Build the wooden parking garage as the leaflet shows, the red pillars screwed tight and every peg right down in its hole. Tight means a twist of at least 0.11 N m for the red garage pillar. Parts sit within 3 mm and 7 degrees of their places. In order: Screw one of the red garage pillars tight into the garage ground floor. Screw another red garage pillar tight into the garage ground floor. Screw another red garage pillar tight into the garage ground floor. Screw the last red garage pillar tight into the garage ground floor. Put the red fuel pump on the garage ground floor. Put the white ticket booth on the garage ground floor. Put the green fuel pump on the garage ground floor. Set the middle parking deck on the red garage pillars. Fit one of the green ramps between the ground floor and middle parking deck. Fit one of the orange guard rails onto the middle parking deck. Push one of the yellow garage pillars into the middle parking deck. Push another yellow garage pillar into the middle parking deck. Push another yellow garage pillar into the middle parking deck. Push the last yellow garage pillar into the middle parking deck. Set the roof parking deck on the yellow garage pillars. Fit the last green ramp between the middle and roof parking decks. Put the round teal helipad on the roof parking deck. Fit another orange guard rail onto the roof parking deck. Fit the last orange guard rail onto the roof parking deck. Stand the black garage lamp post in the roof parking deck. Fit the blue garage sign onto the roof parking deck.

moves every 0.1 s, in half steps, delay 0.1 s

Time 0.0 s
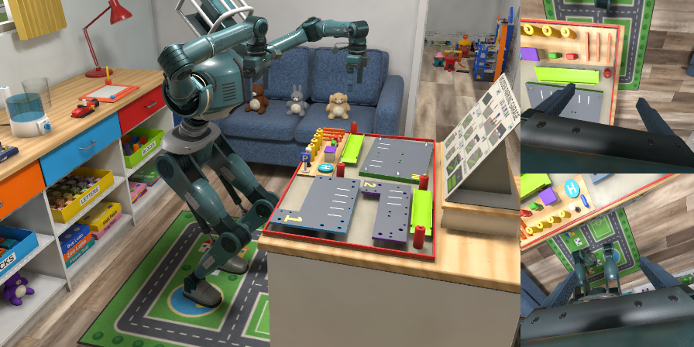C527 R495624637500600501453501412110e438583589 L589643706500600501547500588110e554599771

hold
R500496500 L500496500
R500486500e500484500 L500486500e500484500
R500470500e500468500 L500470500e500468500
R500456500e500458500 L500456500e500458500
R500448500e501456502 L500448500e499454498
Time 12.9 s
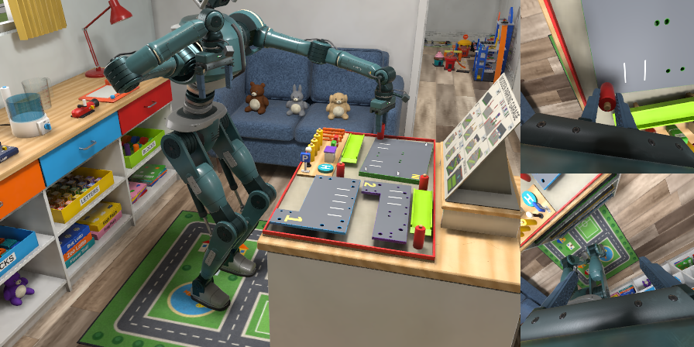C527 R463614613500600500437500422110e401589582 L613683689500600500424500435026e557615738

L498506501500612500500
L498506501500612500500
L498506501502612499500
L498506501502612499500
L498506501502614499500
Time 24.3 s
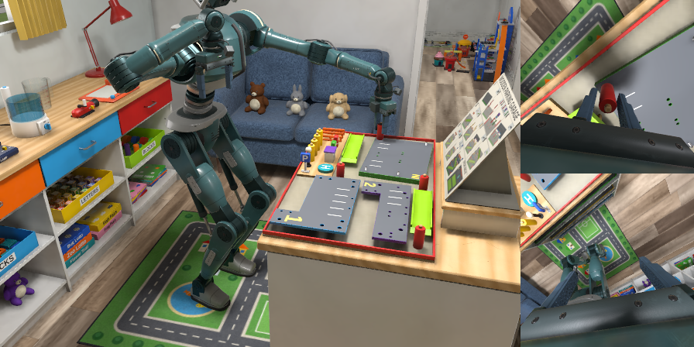C527 R463614613500600500437500422110e401589582 L613684690500600500547500412036e557615738

L500500500498390501500
L500500500500388500500
L499500498500390500500
L498500501500392500492
L501500502500426500500
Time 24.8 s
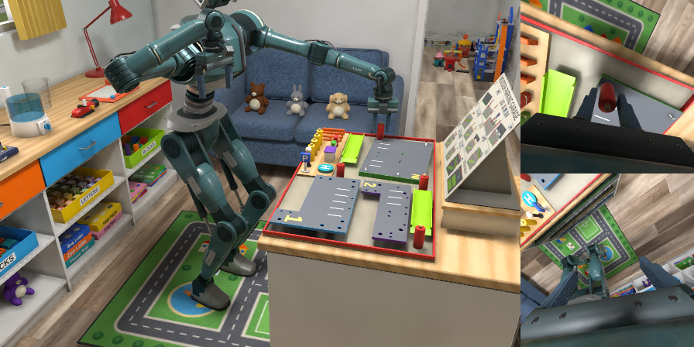C527 R463614613500600500437500422110e401589582 L613684690501600500600499493035e557616738

L500500500500468500492
L499500498498494501492
L502500499
hold
L502500499500504500492
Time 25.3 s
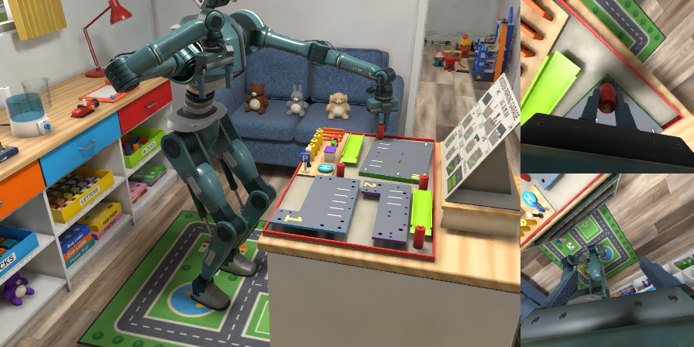C527 R463614613500600500437500422110e401589582 L613684690500600500599500516026e557616738

L502500499502536499500
L502500499500578497500
L502500499500604497500
L502500499502610499500
L500500500502610499500
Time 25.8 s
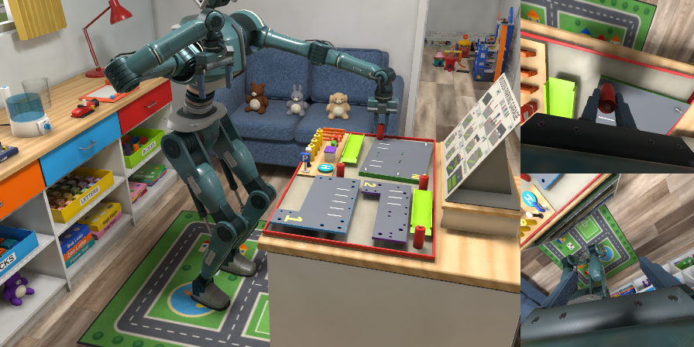C527 R463614613500600500437500422110e401589582 L613684690500600500592500460026e557616738

L499500498500612497500
L499500498499612498500
L499500498499610498500
L497500500499610498500
L498500501500610500500
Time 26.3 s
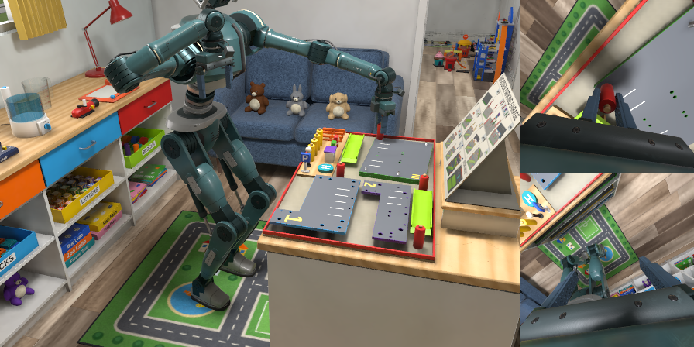C527 R463614613500600500437500422110e401589582 L613684689500600500516500401026e557615738

L498500501500610500500
L498500501500610500500
L498498501502610499500
L498498501500610497500
L500498503500610500500
